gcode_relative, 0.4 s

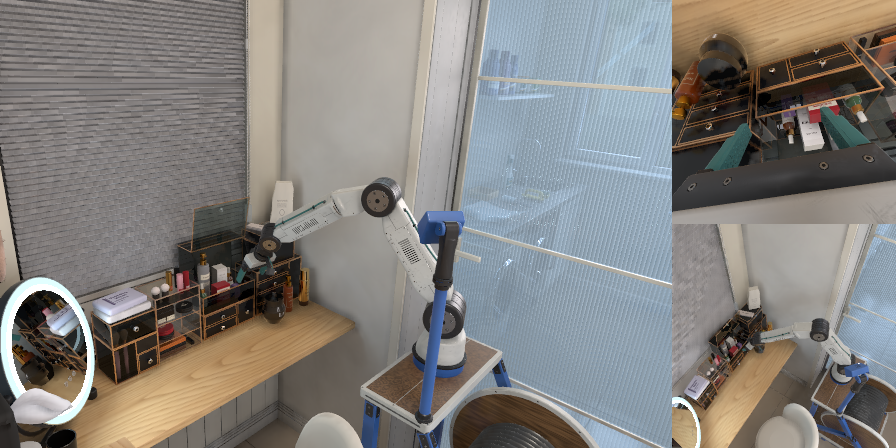R 934 197 237, 54 -3 -84, 5 100 -1, 97. Camera -378 1283 1030, 61 -73 -32, -76 -65 5

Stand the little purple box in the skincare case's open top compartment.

G91 G1 X-52.0 Y-0.3 Z13.4 A0.2 B-2.4 C0.3 S110.0
